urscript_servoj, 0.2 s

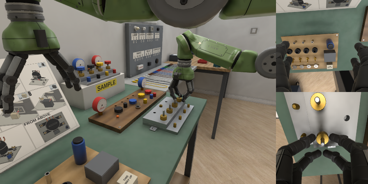R joints 4 -15 25 96 130 134 126, 405 -222 30, 0 0 -100, 100 0 0, 26, tips 18 -20 147, 18 22 147, -18 9 143, -18 -9 144. L joints 16 -2 77 35 125 142 -161, 529 323 193, 0 0 -100, 0 -100 0, 126, tips 18 74 147, 18 -74 147, -18 -74 147, -18 74 147. Torso joints 826. Base. Camera 156 473 323, 55 -76 -35, -81 -59 0
servoj([0.0752, -0.2662, 0.4407, 1.6751, 2.2719, 2.3427, 2.1967]) # right
rq_move(202) # right
set_thumb([0.018, -0.020, 0.147]) # right
set_index([0.018, 0.022, 0.147]) # right
set_middle([-0.018, 0.009, 0.143]) # right
set_ring([-0.018, -0.009, 0.144]) # right
servoj([0.2733, -0.0377, 1.3363, 0.6191, 2.1742, 2.4764, -2.8106]) # left
rq_move(0) # left
set_thumb([0.018, 0.074, 0.147]) # left
set_index([0.018, -0.074, 0.147]) # left
set_middle([-0.018, -0.074, 0.147]) # left
set_ring([-0.018, 0.074, 0.147]) # left
set_torso([0.826])
set_base([0.000, 0.000, 0.0000])

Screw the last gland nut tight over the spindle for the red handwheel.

rq_move(179) # right
set_thumb([0.018, -0.024, 0.147]) # right
set_index([0.018, 0.028, 0.147]) # right
set_middle([-0.018, 0.022, 0.146]) # right
set_ring([-0.018, -0.022, 0.146]) # right
set_base([0.000, 0.000, -0.0002])
